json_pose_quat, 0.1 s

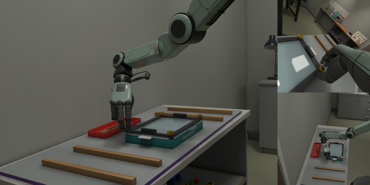R 584 -217 79, 0 0 -100, -10 100 0, 31, tips 20 31 148, 30 81 150, 8 81 150, -14 48 80. Base. Camera 274 880 370, 23 -96 -15, -97 -22 -6
{"arm": {"position": [0.584, -0.217, 0.079], "rotation": [0.000, 0.048, -0.999, -0.001], "gripper": 0.031, "thumb": [0.020, 0.031, 0.148], "index": [0.030, 0.081, 0.150], "middle": [0.008, 0.081, 0.150], "ring": [-0.014, 0.048, 0.080]}, "base": [0.000, 0.000, 0.000]}

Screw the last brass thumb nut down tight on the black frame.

{"arm": {"position": [0.585, -0.216, 0.078], "rotation": [0.001, 0.042, -0.999, 0.000], "gripper": 0.022, "thumb": [0.020, 0.035, 0.148], "index": [0.030, 0.076, 0.150], "middle": [0.008, 0.076, 0.150], "ring": [-0.014, 0.048, 0.079]}}
